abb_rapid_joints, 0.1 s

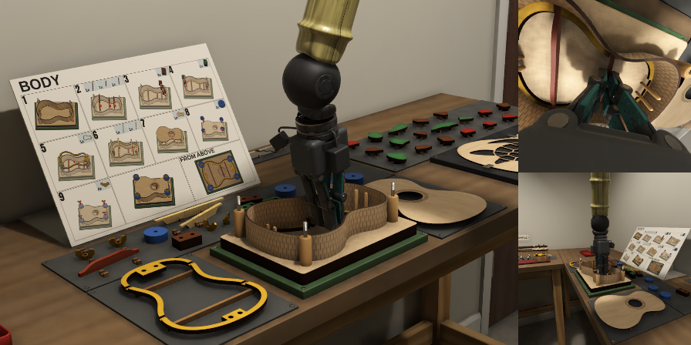R joints 136 0 18 125 -51 -25 75, 568 -116 932, -2 -14 -99, -23 -96 14, 6. Torso joints 711. Base. Camera -68 938 1437, 56 -76 -33, -81 -58 -4
MoveAbsJ [136.3,-0.5,17.5,124.5,-51.0,-25.1,75.4], vmax, fine, tool0;
g_MoveTo 5.5;
Set_torso [711.1];
Set_base [0.0,0.0,0.0];

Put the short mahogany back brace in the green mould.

MoveAbsJ [136.1,-0.7,17.4,124.5,-51.0,-24.7,75.5], vmax, fine, tool0;
g_MoveTo 0.0;
